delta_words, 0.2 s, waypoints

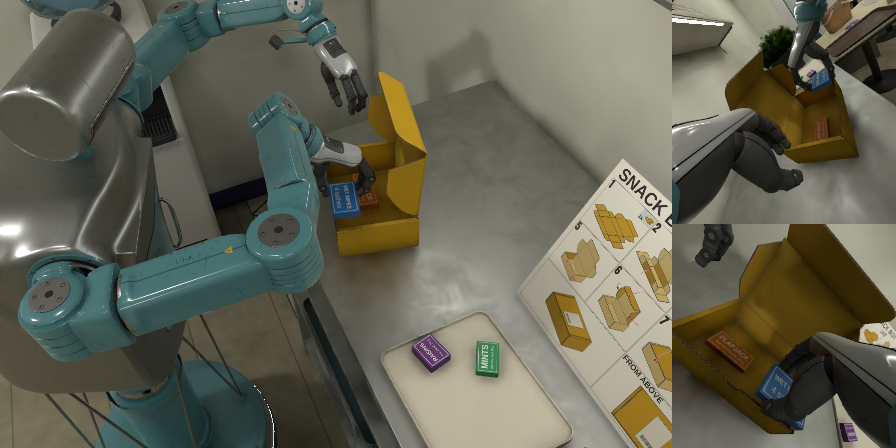R -54 825 857, -1 100 0, 99 1 13, 47, tips 16 13 124, 21 75 125, 4 75 125. L -47 796 1082, 10 99 -14, -62 17 76, 35, tips 15 -22 124, 21 -72 125, 4 -72 126. Base. Camera 1788, -6 73 68, 100 8 0

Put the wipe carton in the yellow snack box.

R right 21 down 24 away 20 tipaway 0 close 15t500514498i500491499m500495499 L right 0 tipaway 0 close 1t500499501m500500500 B500500500
